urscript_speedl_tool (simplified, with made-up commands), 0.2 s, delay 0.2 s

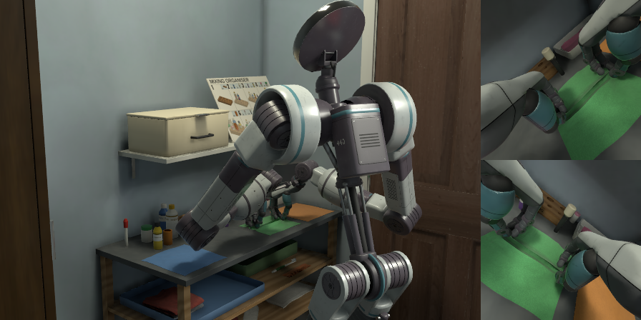R 182 699 2321, 1 100 1, -80 1 59, 3, tips 23 50 150, 30 80 153, 6 66 153. L 66 699 2209, 0 100 0, 56 0 -83, 0, tips 21 -48 149, 29 -64 152, 6 -69 150. Base. Camera 718, 0 19 98, 100 0 0

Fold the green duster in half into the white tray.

right: speedl(in_tool([0.001, 0.000, 0.005, 0.00, 0.00, 0.00]), a=5)
right: rq_move(255)
right: set_thumb([0.000, 0.000, 0.000])
right: set_index([0.001, -0.006, 0.003])
right: set_middle([0.003, -0.010, 0.003])
left: speedl(in_tool([0.000, 0.005, 0.002, 0.00, 0.00, 0.00]), a=5)
left: rq_move(255)
left: set_thumb([0.002, -0.006, -0.003])
left: set_index([0.000, 0.013, -0.003])
left: set_middle([0.002, 0.011, 0.000])
set_base([0.000, 0.000, 0.00])
